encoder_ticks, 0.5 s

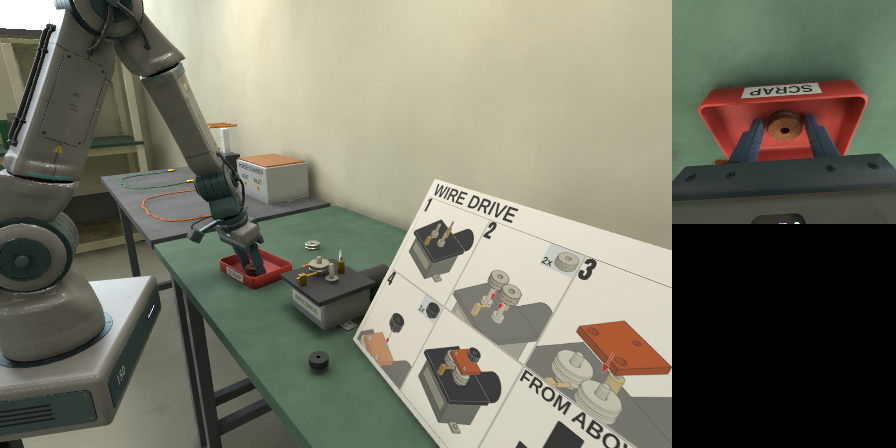R joints -15 19 21 139 -49 9 48, 381 223 869, 25 17 -95, -56 83 0, 50. Torso joints 487. Camera 419 -656 1256, 17 93 -32, 98 -19 -2
1874,2260,2291,3632,1492,2147,2591,50,487

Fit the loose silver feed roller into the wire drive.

2059,2230,2500,3566,1667,2269,2414,58,487
